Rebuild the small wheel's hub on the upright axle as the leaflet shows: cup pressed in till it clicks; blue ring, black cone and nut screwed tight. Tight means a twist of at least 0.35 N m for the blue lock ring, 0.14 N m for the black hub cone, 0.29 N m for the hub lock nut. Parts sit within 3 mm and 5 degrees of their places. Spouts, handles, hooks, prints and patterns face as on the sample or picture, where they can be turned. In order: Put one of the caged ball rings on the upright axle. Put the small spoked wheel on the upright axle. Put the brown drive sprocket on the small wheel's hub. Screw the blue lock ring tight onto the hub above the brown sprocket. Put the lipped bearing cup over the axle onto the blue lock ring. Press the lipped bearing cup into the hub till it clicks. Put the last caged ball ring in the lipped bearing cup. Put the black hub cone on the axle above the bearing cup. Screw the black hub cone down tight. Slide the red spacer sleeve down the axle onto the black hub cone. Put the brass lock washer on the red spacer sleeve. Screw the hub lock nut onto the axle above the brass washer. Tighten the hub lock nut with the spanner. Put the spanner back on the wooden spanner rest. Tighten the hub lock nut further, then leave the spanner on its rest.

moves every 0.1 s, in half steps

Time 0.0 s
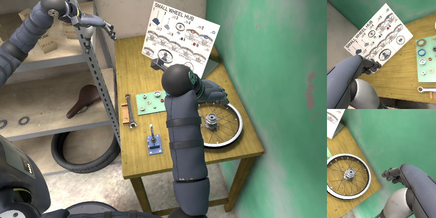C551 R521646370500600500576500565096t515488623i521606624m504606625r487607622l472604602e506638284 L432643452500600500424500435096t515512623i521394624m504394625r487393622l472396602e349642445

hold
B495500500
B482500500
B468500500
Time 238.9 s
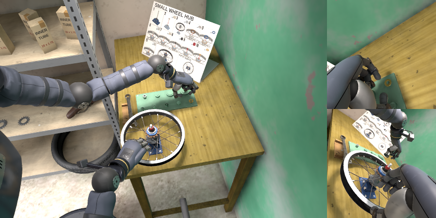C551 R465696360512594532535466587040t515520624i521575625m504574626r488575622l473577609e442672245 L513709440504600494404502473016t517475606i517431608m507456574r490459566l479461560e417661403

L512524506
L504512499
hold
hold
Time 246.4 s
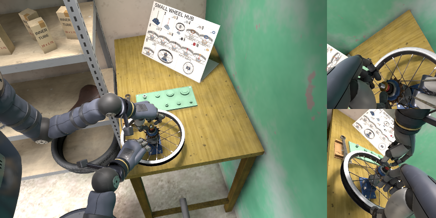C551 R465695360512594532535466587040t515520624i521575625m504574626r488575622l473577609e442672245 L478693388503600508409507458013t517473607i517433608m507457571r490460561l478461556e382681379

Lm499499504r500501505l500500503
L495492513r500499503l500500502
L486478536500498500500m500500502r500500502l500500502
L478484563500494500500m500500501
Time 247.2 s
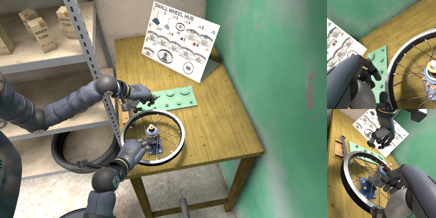C551 R465696360512594532535466587040t515520624i521575625m504574626r488575622l473577609e442672245 L470696415503600505414505449013t517473607i517433608m506456574r490460566l478461560e374678388

L472534599496486501500
L473532598498486500500
L473532598498486500500
L474534592498488500500
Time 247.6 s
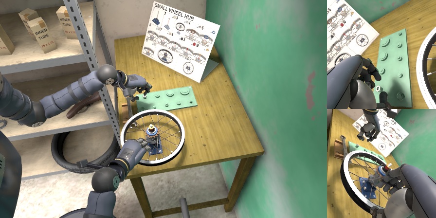C551 R465695360512594532535466587040t515520624i521575625m504574626r488575622l473577609e442672245 L464703437502600503420503440013t517473607i517433608m506456574r490460566l478461560e370675393

L480536581498490500500
L487536560498492500500
L498534535
L504526516
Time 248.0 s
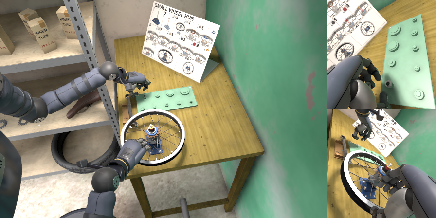C551 R465696360512594532535466587040t515520624i521575625m504574626r488575622l473577609e442672245 L462711448501600501422502437013t517473607i517433608m506456574r490460566l478461560e371673397

L503512503502498500500
hold
hold
hold
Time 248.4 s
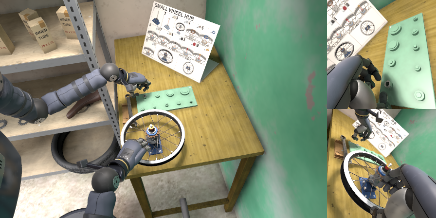C551 R465695360512594532535466587040t515520624i521575625m504574626r488575622l473577609e442672245 L462712448501600502423502436013t517473607i517433608m506456574r490460566l478461560e371674396

L508512506500504500500
L515524513500508500500
L515528513
L510526508500504500500
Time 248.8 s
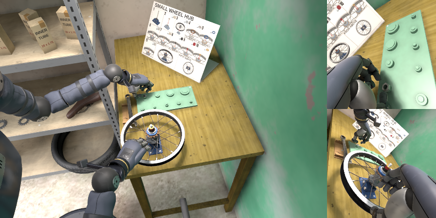C551 R465696360512594532535466587040t515520624i521575625m504574626r488575622l473577609e442672245 L465717450501600502421502439013t517473607i517433608m506456574r490460566l478461560e374673398

L505524503
L502520501
L500512500
hold
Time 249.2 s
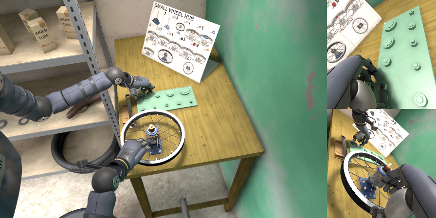C551 R465695360512594532535466587040t515520624i521575625m504574626r488575622l473577609e442672245 L465720451501600502420502440013t517473607i517433608m506456574r490460566l478461560e375673398

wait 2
L500500498t500495500i500505500
hold
Li501505500
Li501506500
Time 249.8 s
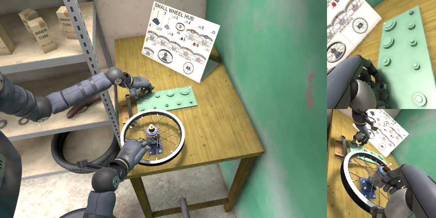C551 R465695360512594532535466587040t515520624i521575625m504574626r488575622l473577609e442672245 L465720451501600502420502440007t517469607i518438608m506456574r490460566l478461560e374673398

Lt501499500
Lt500501499i500501499
Lt500498497i500503497m500500499r500500499l501500499
Lt500493496i501507495m500500497r500500497l501500497
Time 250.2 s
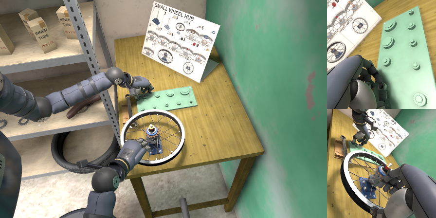C551 R465695360512594532535466587040t515520624i521575625m504574626r488575622l473577609e442672245 L465720451501600502420502440006t517469606i518441607m506456574r490460565l478461559e374673398

Lt501490496i502509495
Lm500500497r500500497l501500497
Lt501490495i502511495m500500497r500500497
Lm500500497l500500498
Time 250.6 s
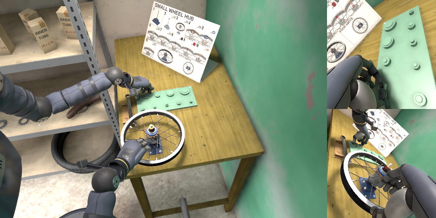C551 R465695360512594532535466587040t515520624i521575625m504574626r488575622l473577609e442672245 L465720451501600502420502440004t518467606i519441608m506456570r490460562l479461556e374673398

Lm500500497r500500497l500500498
hold
Lm500500497r500499497l500499498
L501486496500498500500
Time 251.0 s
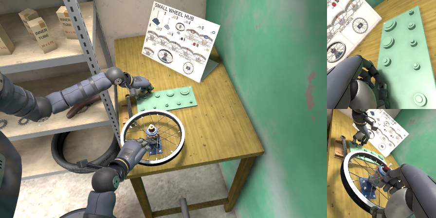C551 R465695360512594532535466587040t515520624i521575625m504574626r488575622l473577609e442672245 L465720451501600502420502440004t518467606i518441608m506456566r490460559l479460553e374673398

L505464485500494500500m500500497l500499498
L509448461500488500500
L513446433500478500500m500499498r500499499l500499499
L518450416500472500500
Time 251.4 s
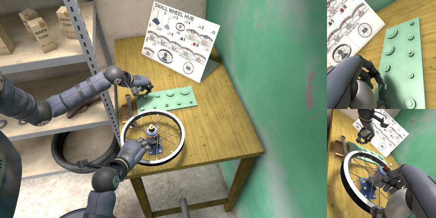C551 R465696360512594532535466587040t515520624i521575625m504574626r488575622l473577609e442672245 L467711442501600502426502432004t518467606i518441608m506456563r490459557l478459551e376676393

L518450410500470500500
L518452410500470500500r499499499
L520454409500470500500e541512456
L520456409500468502500e540504476
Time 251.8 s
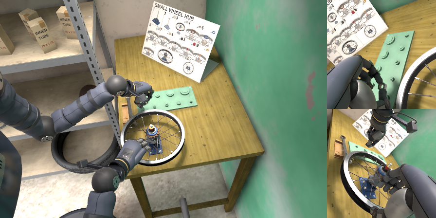C551 R465696360512594532535466587040t515520624i521575625m504574626r488575622l473577609e442672245 L471700423502600502444503417004t518467606i518441608m506455563r490458556l478458551e383680380

L520458409499468502500e542498494
L520460407498468500500e548494501
L520462407500468500500e558496483
L519466412500472502500
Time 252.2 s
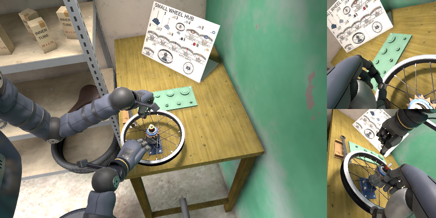C551 R465696360512594532535466587040t515520624i521575625m504574626r488575622l473577609e442672245 L475691403501600503466503406004t518467606i518441608m506455563r490458556l478458551e393680377

L518470420499474502500
L514480435499480502500
L509496457500486500500e525498459
L505504478500492500500e511500469
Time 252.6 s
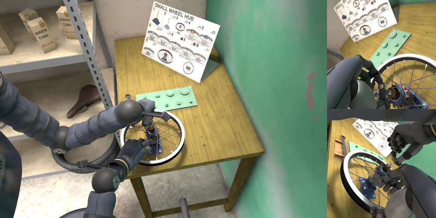C551 R465696360512594532535466587040t515520624i521575625m504574626r488575622l473577609e442672245 L478687388500600503481503402004t518467606i518441608m506455563r490458556l478458551e403679367

hold
hold
L500500500
hold
L498502500498500499500
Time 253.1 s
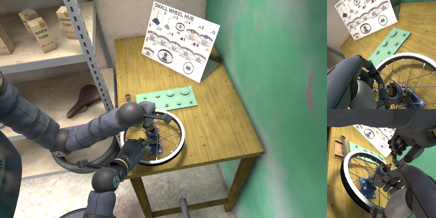C551 R465695360512594532535466587040t515520624i521575625m504574626r488575622l473577609e442672245 L478687387500600503482503402004t518467606i518441608m506455563r490458556l478458551e403679365

L494508501496500493500
L494514501496500491500
L496516501497500495500
L498514499
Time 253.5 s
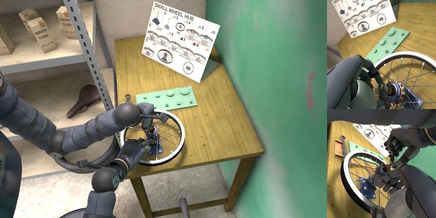C551 R465695360512594532535466587040t515520624i521575625m504574626r488575622l473577609e442672245 L477690387505600500483500402004t518467606i518441608m506455563r490458556l478458551e400680364

hold
hold
hold
L500504502
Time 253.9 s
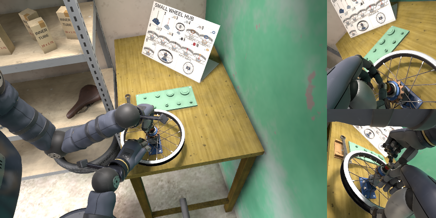C551 R465696360512594532535466587040t515520624i521575625m504574626r488575622l473577609e442672245 L477691387505600500483500402004t518467606i518441608m506455563r490458556l478458551e399681364

L500508502
L500506500
hold
hold
L500504502500546500500t500487493i503515491r500499500
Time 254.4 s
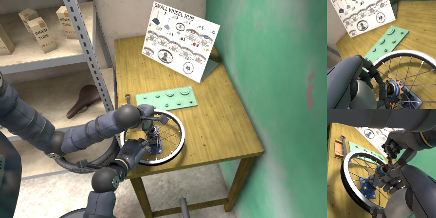C551 R465695360512594532535466587040t515520624i521575625m504574626r488575622l473577609e442672245 L477692387505600500483501402004t518467606i518441608m506455563r490458556l478458551e399681364

L503504503500590500500t500486492e433498602
L503502505500606500500i503516490e428486632
L503504503498610500500
L505504503498610500500
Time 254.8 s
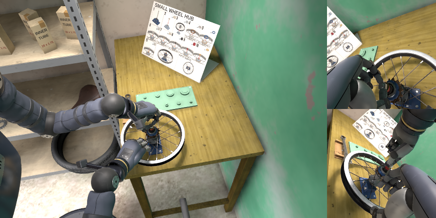C551 R465695360512594532535466587040t515520624i521575625m504574626r488575622l473577609e442672245 L478692388503600496421500439004t519467606i519441608m506455563r490457556l478458551e385678387

L504504501500608500500
L504504499500608500500
L504504499500608500500
L503502497500608500500
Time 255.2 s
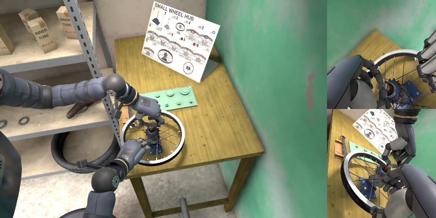C551 R465695360513594532535466587040t515520624i521575625m504574626r488575622l473577609e442672245 L479692388499600496401499516004t519467606i519441608m506455563r490457556l478458551e381666409

L501502498500608500500e542448558
L501504498498610500500
L501504496498610500500
L501502496498608500500e586478501
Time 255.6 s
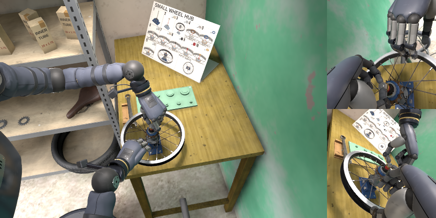C551 R465695360513594532535466587040t515520624i521575625m504574626r488575622l473577609e442672245 L479692387496600498444499583004t518467606i519441608m506455563r490457556l478458551e393656419

L499502496498606500500
L499502496500596500500
L498502499500578500500
L498502499500546500500
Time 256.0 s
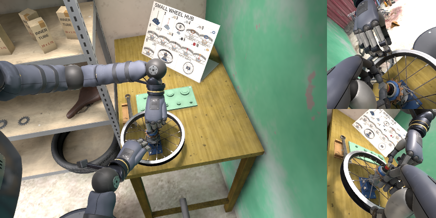C551 R465696360512594532535466587040t515520624i521575625m504574626r488575622l473577609e442672245 L479692387495600501510499599004t518467606i519441608m506455563r490457556l478458551e411652416

hold
hold
Lt500489494i502512493
L498500500500496500500t500496498i500504498
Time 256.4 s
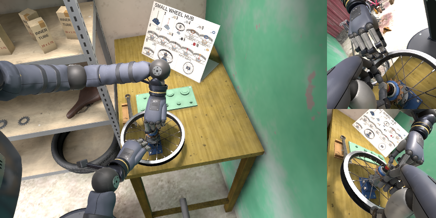C551 R465695360512594532535466587040t515520624i521575625m504574626r488575622l473577609e442672245 L479692386495600502517499598004t518467606i521441608m506455563r490457556l478458551e412652416

L499496502499488502500t500501500i499499500
L499492502499474502500t501503500i498498500
L499494502498442500500t501505502i499497500
L499498502498412500500t500505501i499496500
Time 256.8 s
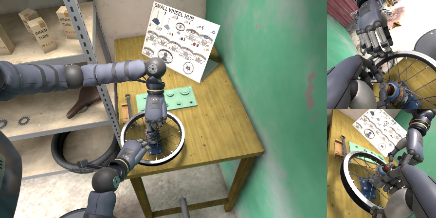C551 R465696360512594532535466587040t515520624i521575625m504574626r488575622l473577609e442672245 L479691387494600499493500600008t518470607i520439608m506455563r490457556l478458551e407653417

L497500503498398500500t500502500i499495500m500501505r500502503l500501501
L497500503498396499500t499500499i499497499m500502507r500501503l501502505e406522503
L498500500498396499500m500501508r500502507l500501504
L500500500500396498500m500500506r500500504e428528480
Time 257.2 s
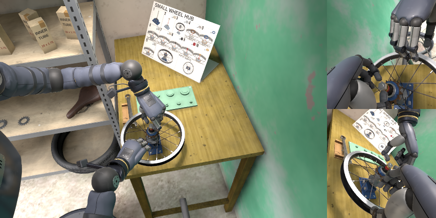C551 R465695360512594532535466587040t515520624i521575625m504574626r488575622l473577609e442672245 L478691387496600494425501566011t518472607i518435608m506457570r490459560l478460555e387658418

L500498500500398498500i499500500m500499504r500500504l500500502
L500500498500398500500r500500502e464552443
L498500499500396500500m500500501r500500502l501500502
L498500500500396500500m500500501r500500502
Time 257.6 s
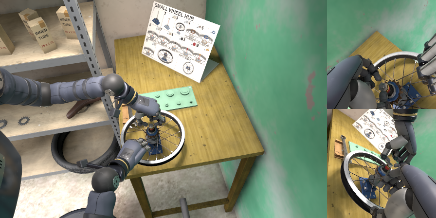C551 R465696360512594532535466587040t515520624i521575625m504574626r488575622l473577609e442672245 L478691387503600493400502494011t517472607i517434608m506456573r490459564l478460557e379668407

L500502498502396500500l500500502
L500502498502396501500r500501501
L500500498500396502500
L499502496500398502500l501501501
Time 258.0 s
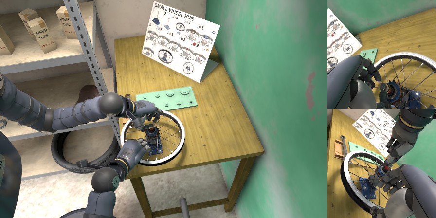C551 R465695360512594532535466587040t515520624i521575625m504574626r488575622l473577609e442672245 L478691388508600497434503425011t517472607i517434608m506456574r490460566l478460559e386679384

L499506494500408502500
L501508494500426502500
L501506494500458502500
hold
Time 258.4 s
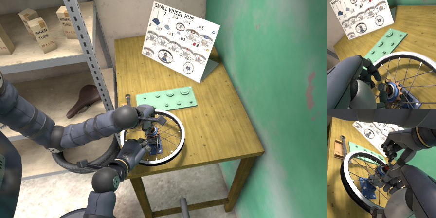C551 R465695360512594532535466587040t515520624i521575625m504574626r488575622l473577609e442672245 L478692387508600501482502402011t517472607i517434608m506456574r490460566l479461560e397681369

L500500498500498502500
hold
Lt500496500i500504500
Lt500495500i501505500
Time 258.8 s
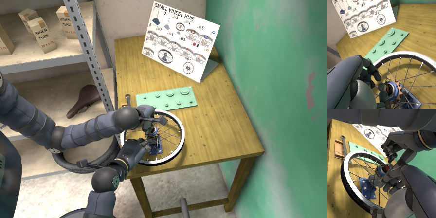C551 R465695360512594532535466587040t515520624i521575625m504574626r488575622l473577609e442672245 L478692387508600501483503402010t517471606i517435608m506456574r490460566l479461560e398681369

L500500500500502500500i501505500
Lt500501500i501505500
L499500502500504500500t500503500i500505500
L500500500500514500500t500501499i500501499
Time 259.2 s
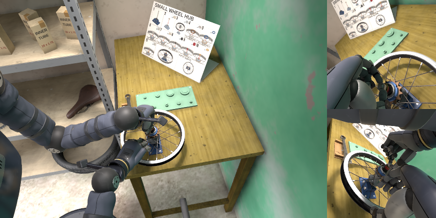C551 R465695360512594532535466587040t515520624i521575625m504574626r488575622l473577609e442672245 L478692387508600501481503402006t517470607i518441608m506456574r490460566l479461560e397681369

L500502500500528500500t501494497i501504497m500500499r500500499l500500499
L500502500500558500500t501488495i502510494m500500497r500500497l500500497e457498555
L502500501500586500500t502485493i503513492l501500497
L502500501500600500500t501486493m500500497r500500497l501499497
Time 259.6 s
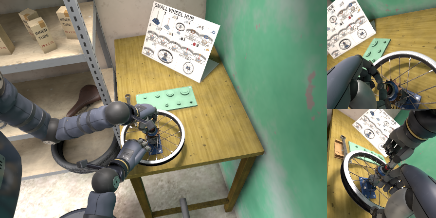C551 R465695360512594532535466587040t515520624i521575625m504574626r488575622l473577609e442672245 L478692387507600498443502418004t518468606i518441607m506456572r490460564l479461557e389680380

L502500501500604500500t500485493i503515492m500500497r500500497l501499497
L502500501500604500500m500500497
L502500500500604500500t500485492m500500497r500500497l500500498
L502502500498604500500
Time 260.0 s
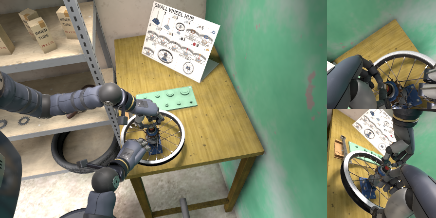C551 R465695360512594532535466587040t515520624i521575625m504574626r488575622l473577609e442672245 L478692387503600495402502483004t518468607i519441608m506456568r490460560l479460554e379671403

L502502500498604500500i503515491m500500497r500499497l500500498
L501502498500604500500
L501502498500604500500m500500497r500499498l500499498e548452546
L500502500498604500500
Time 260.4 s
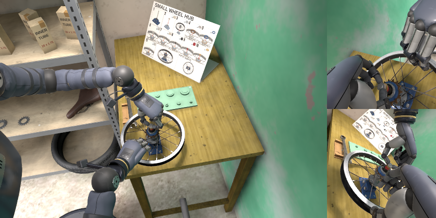C551 R465695360512594532535466587040t515520624i521575625m504574626r488575622l473577609e442672245 L479692387497600494418501557004t518468607i518441608m506456565r490459557l479460552e385657419

L500502498498604500500
L500502498500604500500m500499499r499499499l500499499
L500500498500602500500
L500500498500590500500
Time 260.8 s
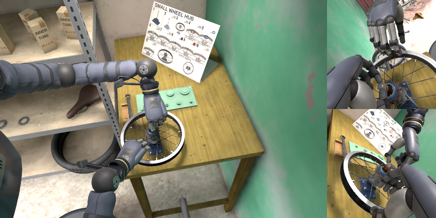C551 R465696360512594532535466587040t515520624i521575625m504574626r488575622l473577609e442672245 L478692387494600497482501598004t518467607i518441608m506455563r490458556l478458551e404652419

L498500500500574500500r500498499
L498500500500544500500
hold
hold
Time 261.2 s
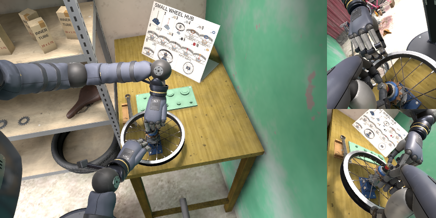C551 R465696360512594532535466587040t515520624i521575625m504574626r488575622l473577609e442672245 L478692387493600500518502598004t518467607i518441608m506455563r490457555l478458550e413650417

Lt500489494i502512493
L498498500500496500500t500496498i501504498
L500494502500486500500t500501500i500499500
L500492502500472500500t500503500i500498500
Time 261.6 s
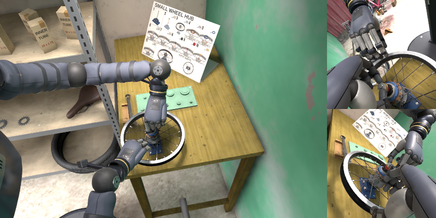C551 R465696360512594532535466587040t515520624i521575625m504574626r488575622l473577609e442672245 L478692387492600499513502599005t518468607i518440608m506455563r490457555l478458550e412650417

L499494502500442498500t500504501i499497500
L499498502500412498500t500505501i499496500
L499500502500398500500t500502500i500495500m500501505r500502504l500501504e407520513
L500498502500396500500m500502507l500501503
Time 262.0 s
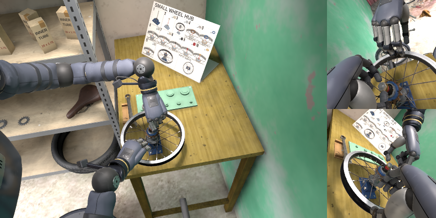C551 R465695360512594532535466587040t515520624i521575625m504574626r488575622l473577609e442672245 L478691387494600496456501590012t518473607i517436608m506456564r490457556l478459551e396653421

L500498500500398498500m500501507r500502507l501502505
L500500500500398498500m500500506r500501504l501501502e425522488
L498500500500396498500l501502503
L498500499500396500500t499500499m500500503r500500502l501501503e463552447
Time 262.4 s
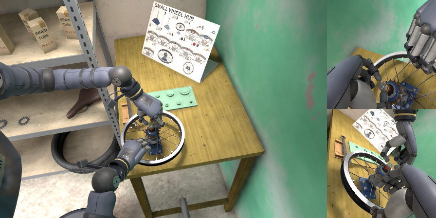C551 R465696360512594532535466587040t515520624i521575625m504574626r488575622l473577609e442672245 L478691387500600493405502533012t518472607i518434608m506457573r490459562l479461556e381658418

L500500498500396500500r500500502
L500500498500396500500r500500502
L498500500502396500500r500500502l500500501
L498502499502396501500
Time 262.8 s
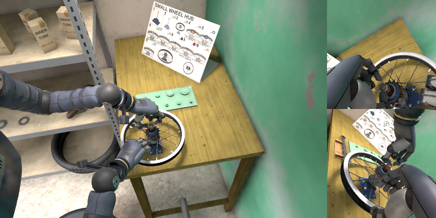C551 R465695360512594532535466587040t515520624i521575625m504574626r488575622l473577609e442672245 L478691388506600494410503456012t517472606i518434608m506457574r490459565l479461559e380672400

L499502496500396502500l500499501
L499504496500398502500
L499506496500408502500
L499508494500426502500
